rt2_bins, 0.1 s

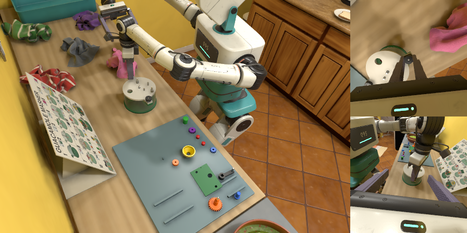R 464 -215 242, -16 89 -43, 98 17 0, 128. L 486 -88 106, 0 0 -100, -29 -96 0, 25. Base. Camera 696 851 893, -29 -59 -75, -92 39 6

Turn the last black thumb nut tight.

0 128 128 128 128 128 128 0 128 128 128 129 128 91 255 128 128 128
